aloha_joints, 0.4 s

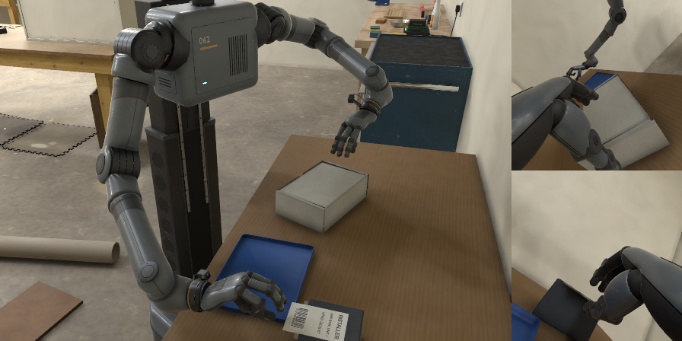R joints 5 27 9 66 140 -50 -115, 616 -323 86, 79 41 -46, 41 22 89, 26, tips 17 25 124, 25 68 125, 6 68 125, -13 40 67. L joints -21 75 0 118 126 -62 -83, 352 282 136, 0 -33 -94, -13 94 -33, 96, tips 17 13 122, 29 -104 124, 6 -107 125, -18 -107 121. Torso joints 728. Base. Camera 1067 -804 741, -63 62 -47, 70 71 -2
[-0.375, 1.311, -0.002, 2.051, 2.205, -1.076, -1.449, 1.00, 0.017, 0.013, 0.122, 0.029, -0.104, 0.124, 0.006, -0.107, 0.125, -0.018, -0.107, 0.121, 0.085, 0.468, 0.165, 1.158, 2.446, -0.869, -2.016, 0.27, 0.017, 0.025, 0.124, 0.025, 0.068, 0.125, 0.006, 0.068, 0.125, -0.013, 0.040, 0.067, 0.728, 0.000, 0.000, 0.000]

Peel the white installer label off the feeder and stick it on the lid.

[-0.374, 1.310, -0.004, 2.051, 2.204, -1.076, -1.449, 1.00, 0.017, 0.012, 0.121, 0.029, -0.106, 0.124, 0.006, -0.107, 0.125, -0.018, -0.106, 0.121, 0.174, 0.426, 0.179, 1.043, 2.420, -0.900, -2.058, 0.27, 0.016, 0.025, 0.124, 0.025, 0.068, 0.125, 0.006, 0.068, 0.125, -0.013, 0.040, 0.067, 0.728, 0.000, 0.000, 0.001]
